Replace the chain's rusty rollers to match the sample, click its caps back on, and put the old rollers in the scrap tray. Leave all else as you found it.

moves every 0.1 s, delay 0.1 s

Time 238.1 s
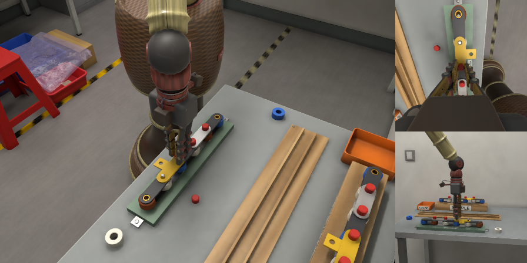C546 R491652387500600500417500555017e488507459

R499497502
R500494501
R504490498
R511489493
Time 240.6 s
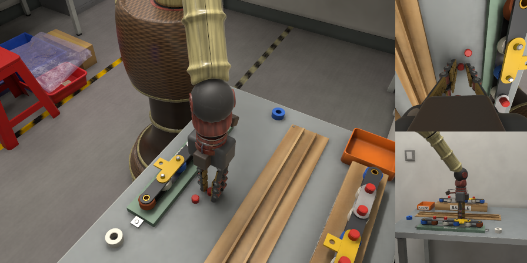C546 R510668371500600501417500555033e499525445

R500498501499500500539
hold
hold
hold
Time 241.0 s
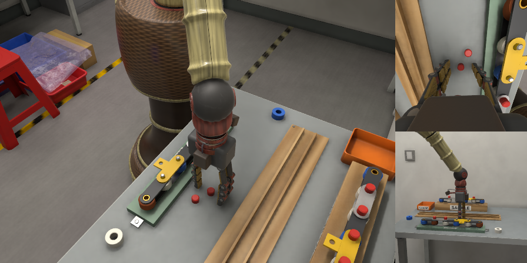C546 R510668371500600500417500555069e499525446

hold
R500494501
R500487501
R498477502
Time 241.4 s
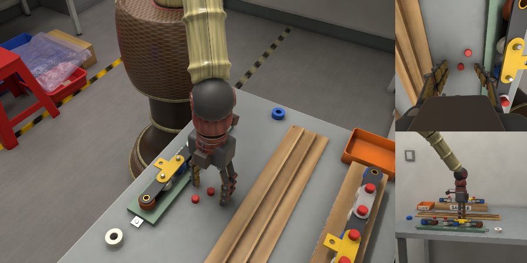C546 R510666371500600500417500555072e499523446

R495469503
R486465507
R473464512
R462470515
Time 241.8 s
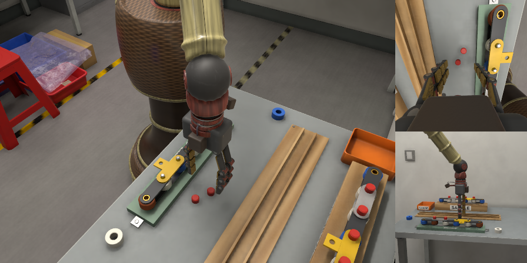C546 R505653374500600500417500555072e495513452

R456481517
R458494517
R464503515
R474509511
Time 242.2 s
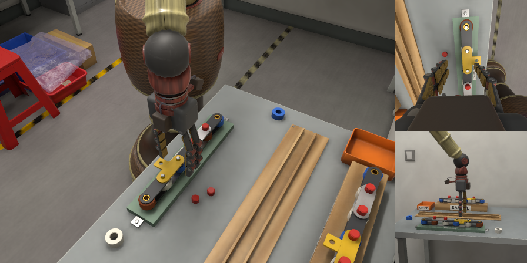C546 R488649380501600500417501555072e486508457

R485514507
R493514504
R497510502
R499504501
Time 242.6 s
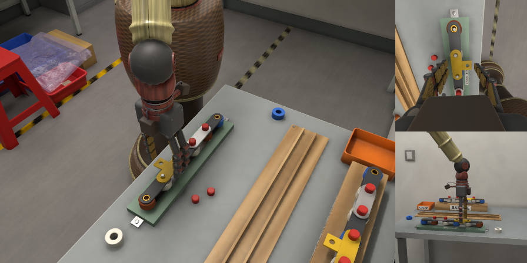C546 R483655382500600500417500555072e484510455

hold
hold
hold
hold
hold
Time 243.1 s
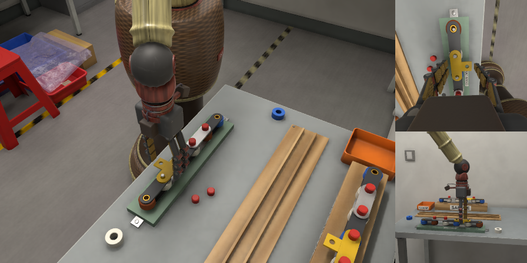C546 R484656382500600500417500555072e484511455

R500498501500500500474
hold
hold
hold
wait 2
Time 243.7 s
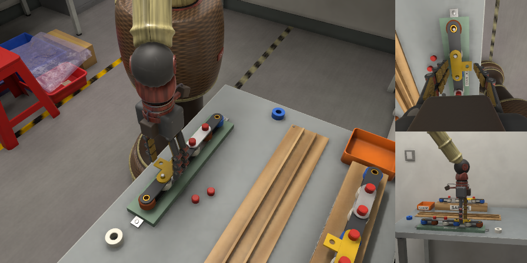C546 R484656382500600500417500555062e485511455

hold
hold
hold
hold
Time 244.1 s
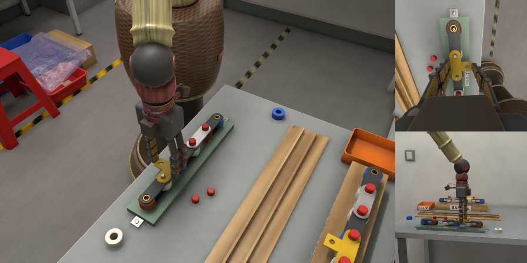C546 R484656382500600500417500555058e485511455

R499498501
R499496501
R499494501
R500491501
R500489501
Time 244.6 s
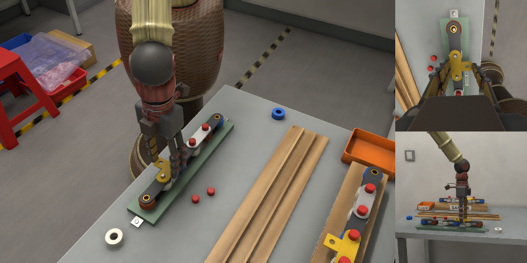C546 R483654382500600500417500555057e484510456

R500489501
R503487502
R509484503
R522485505
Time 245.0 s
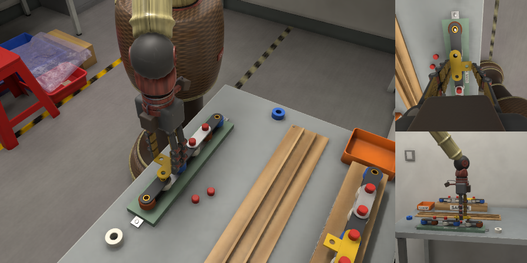C546 R485650382500600500417500555057e485507458

R536490507
R546498509
R550507509
R547515509
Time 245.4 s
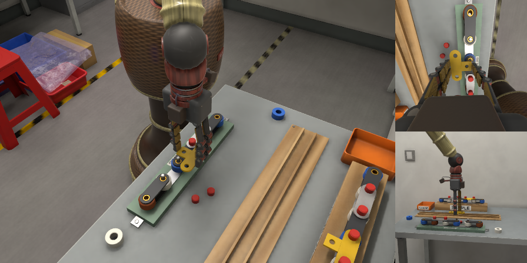C546 R503649385499600500417499555057e495506460

R542521508
R533524506500500499500
R524526504
R515525504
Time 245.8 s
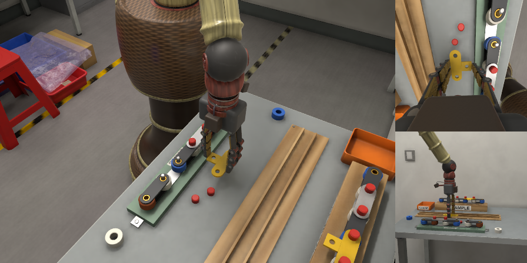C546 R518660387499600501417499555057e503513456

R507522503
R502515502
R500509502
R500503501
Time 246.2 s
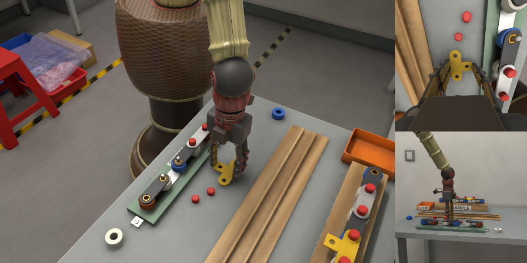C546 R520668387500600501417500555057e505518453

R500500501
hold
hold
R499499501500500500510
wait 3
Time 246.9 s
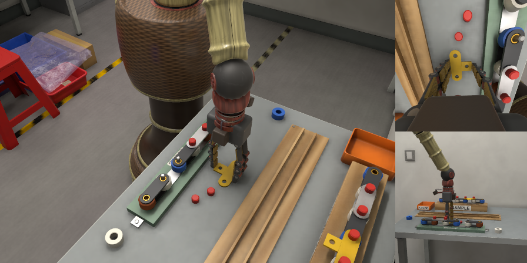C546 R521668387500600500417500555057e505518453

hold
hold
hold
hold
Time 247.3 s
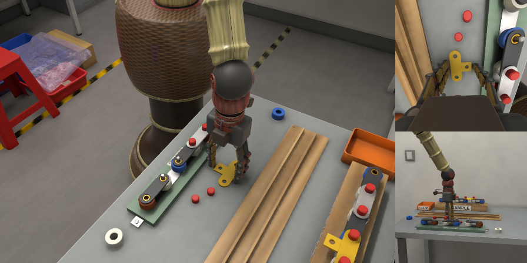C546 R520669387500600500417500555068e505518453

R500496501
R500492501
R498486500
R495478499
R488471496
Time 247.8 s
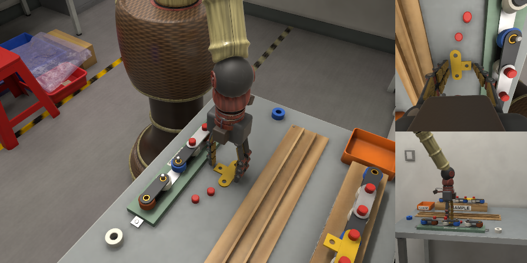C546 R520665387500600500417500555068e504515455

R477467490
R466467485
R459471481
R455477478
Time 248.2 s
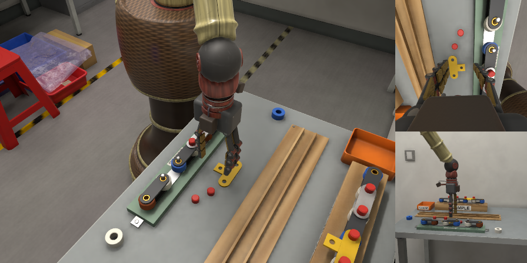C546 R509652382500600500417500555068e496509457

R452483478
R452489478
R454495479
R460502481
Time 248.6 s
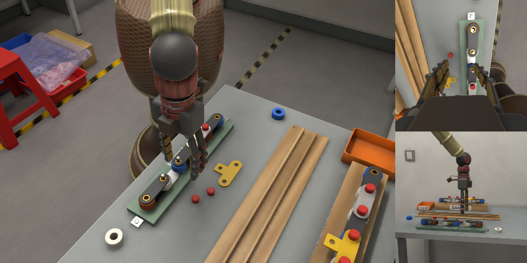C546 R489647372501600501417500555068e486511453

R468511486
R480518492
R491520497
R499516501
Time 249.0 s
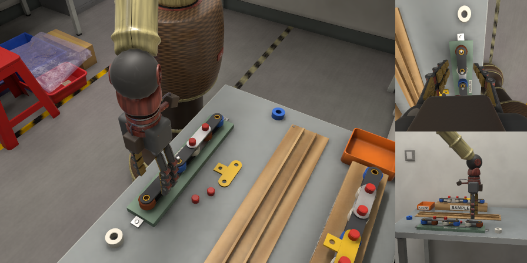C546 R478652366501600501417500555068e481518448

R501510502
R500504502
hold
R499499501
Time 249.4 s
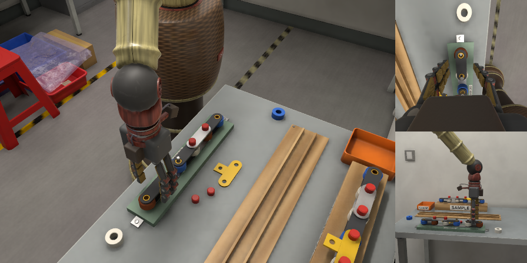C546 R478657367500600501417500555068e481520447

hold
hold
hold
R500498501500499500460
R500498502500499500460
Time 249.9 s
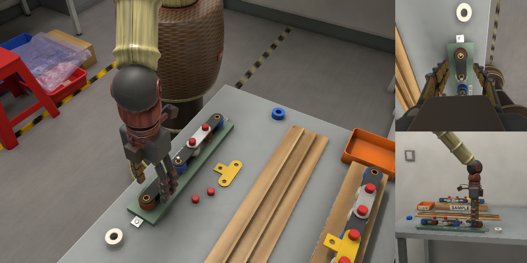C546 R478657367500600501416500555068e481520447

R500498502500500500460
hold
hold
R499498501500500500460
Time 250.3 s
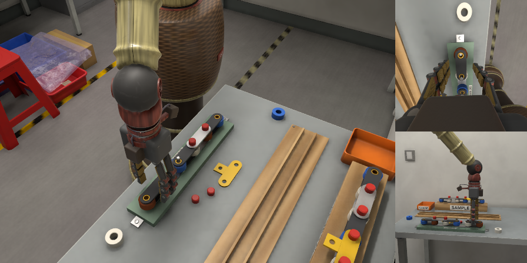C546 R478657367500600501416500555057e481520447

R499498501500500500461
hold
hold
hold
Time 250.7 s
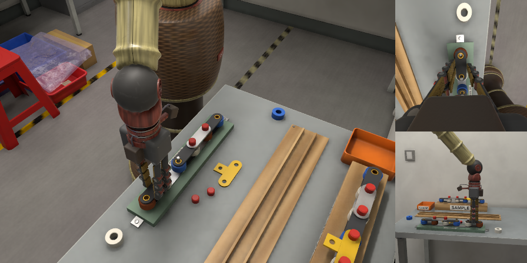C546 R478657367500600501416500555030e481520447

hold
hold
hold
R500496501
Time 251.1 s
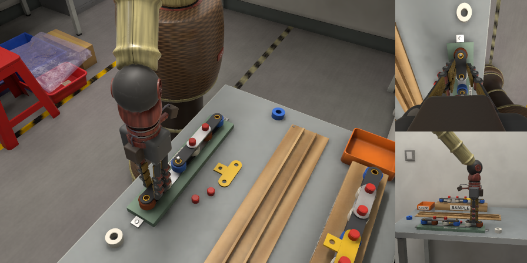C546 R478657367500600501416499555029e481520447

R500494501
R500491501
R499487498
R499482492
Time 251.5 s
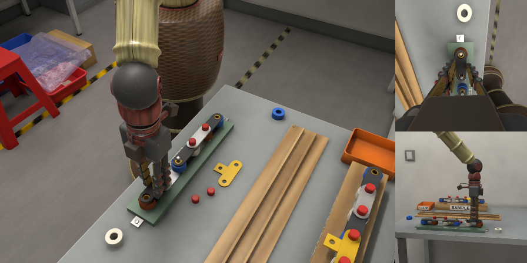C546 R478654366500600501416500555029e482518448

R500484479
R500492462
R500506455
R500517454
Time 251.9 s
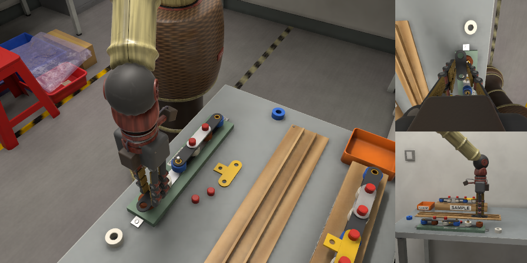C546 R478652352500600502416499555029e482527441

R500522462
R500524472
R500523483
R500521491
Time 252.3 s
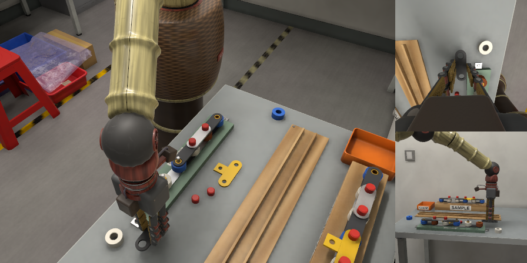C546 R478663339500600502416499555029e482545432

R499516496
R499510499
R499504501
hold
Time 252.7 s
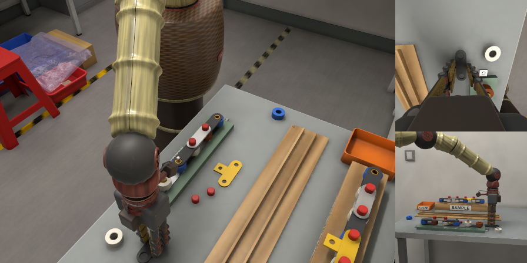C546 R478668337500600501416500555029e482550431

hold
hold
R500498501500500500523
hold
hold
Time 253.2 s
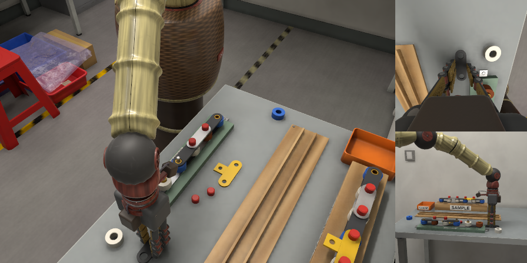C546 R478668337500600501416499555029e482551431

hold
hold
hold
R499498502
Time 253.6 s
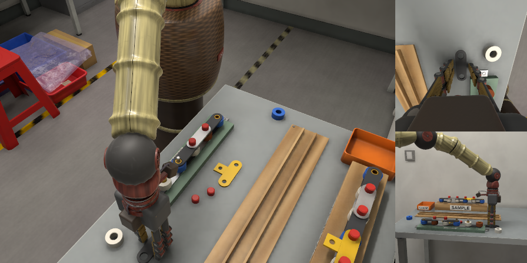C546 R478668337500600501416499555050e482551431

hold
hold
R500495502
R500490502
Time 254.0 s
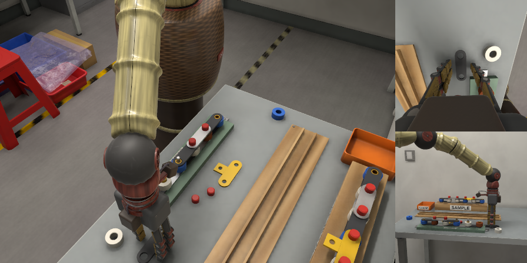C546 R478668338500600501416499555052e482550431

R499482503
R498476507
R496470518
R494469529
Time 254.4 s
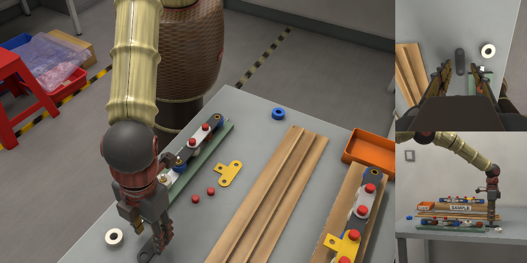C546 R477660341500600501416500555052e481541434

R492474538
R491485542
R492499538
R494508528
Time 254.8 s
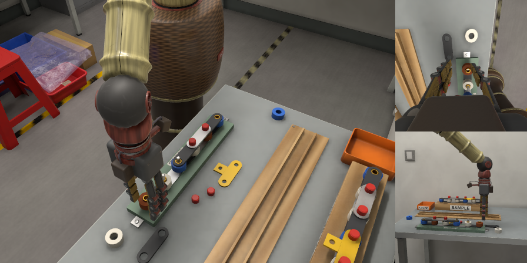C546 R474653356500600500416500555052e480524443

R497515515
R499516505
R499513502
R499507502
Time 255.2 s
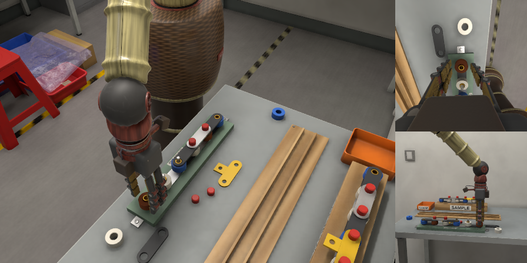C546 R473660360500600501416499555052e479526443

R499501502
hold
R500498501
hold
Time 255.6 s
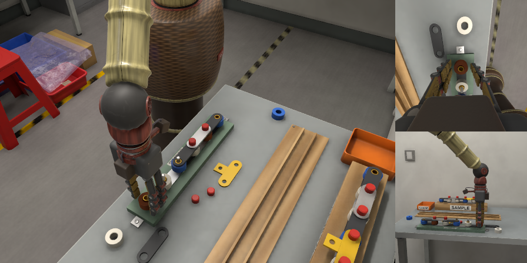C546 R473661360500600501416500555052e479527443

hold
hold
R500497501500500500474
hold
R499498501
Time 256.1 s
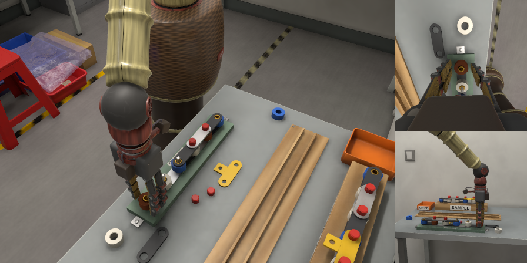C546 R473661360500600501416499555052e479527443

hold
hold
hold
hold
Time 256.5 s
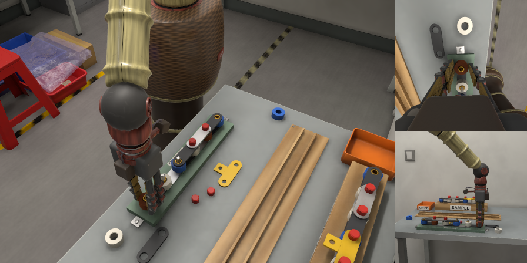C546 R473661360500600501416499555037e479527443

hold
hold
R500497502
R500495502
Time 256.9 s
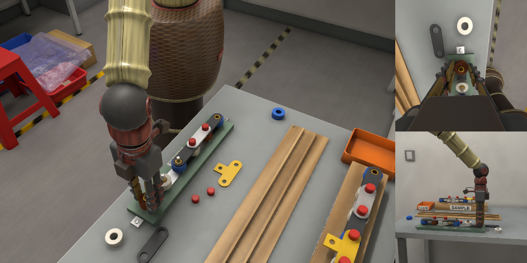C546 R473661360500600501416499555036e479527443

R500492501
R500489501
R499484501
R501481501
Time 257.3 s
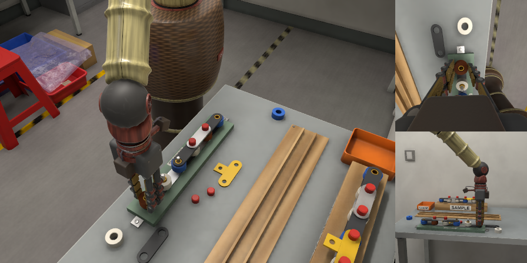C546 R473658360500600501416499555036e479524444

R512481498
R525486495
R536498491
R542511489
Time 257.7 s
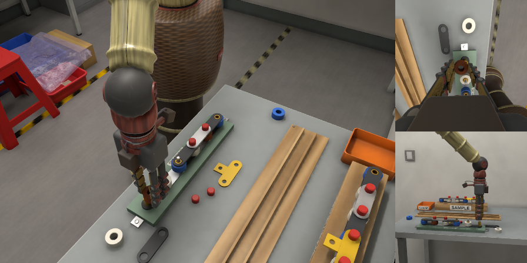C546 R480652358500600501416499555036e484524444

R536521491
R526524494
R514522497
R507518500
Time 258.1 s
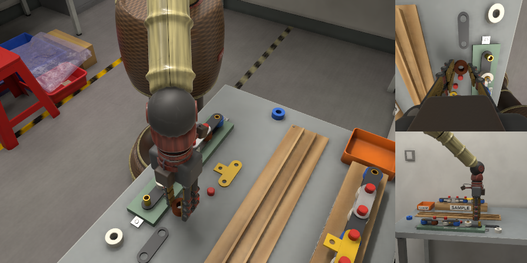C546 R494662354499600502416499555036e491532439

R502513501
R501508501
hold
hold
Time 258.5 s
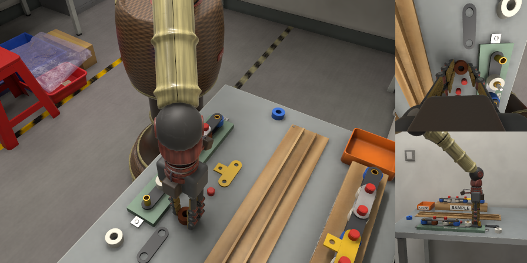C546 R495668354500600501416499555036e491535438

hold
R499499502500500500516
hold
hold
hold
